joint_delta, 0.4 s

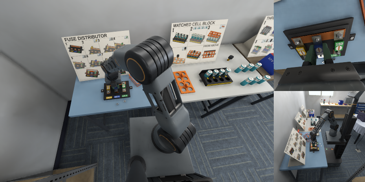R joints -39 30 106 0 44 35, 404 282 49, -1 0 -100, 7 -100 0, 22. Torso joints 498. Base. Head -4 60. Camera 7 162 649, 50 -3 -87, -7 -100 0

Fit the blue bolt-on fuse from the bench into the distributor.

R500512502501486500478 B500500500 E501500
